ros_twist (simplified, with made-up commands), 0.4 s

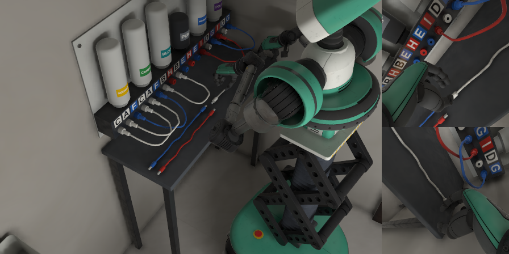R 428 -324 43, 12 -25 -96, 94 33 3, 22, tips 15 28 124, 24 65 125, 6 66 126, -10 41 66, -21 39 60. L 438 -14 78, 13 17 -98, -99 1 -13, 23, tips 15 -28 124, 23 -66 125, 6 -66 125, -10 -40 66, -21 -39 59. Base. Camera -391 1025 1241, 48 -49 -73, -73 -68 -3

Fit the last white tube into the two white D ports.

right_twist: {linear: {x: 0.143, y: 0.022, z: -0.015}, angular: {x: 0.33, y: 0.11, z: -0.35}}
right_gripper: {position: 0.023}
right_thumb: {thumb_x: 0.000, thumb_y: 0.000, thumb_z: 0.000}
right_index: {index_x: 0.000, index_y: 0.000, index_z: 0.000}
right_middle: {middle_x: 0.000, middle_y: 0.000, middle_z: 0.000}
right_ring: {ring_x: 0.000, ring_y: 0.000, ring_z: 0.000}
right_little: {little_x: 0.000, little_y: 0.000, little_z: 0.000}
left_twist: {linear: {x: 0.015, y: 0.047, z: -0.078}, angular: {x: -0.17, y: 0.20, z: 0.30}}
left_gripper: {position: 0.023}
left_thumb: {thumb_x: 0.000, thumb_y: 0.000, thumb_z: 0.000}
left_index: {index_x: 0.000, index_y: 0.000, index_z: 0.000}
left_middle: {middle_x: 0.000, middle_y: 0.000, middle_z: 0.000}
left_ring: {ring_x: 0.000, ring_y: 0.000, ring_z: 0.000}
left_little: {little_x: 0.000, little_y: 0.000, little_z: 0.000}
cmd_vel: {linear: {x: 0.000, y: 0.000}, angular: {z: 0.000}}
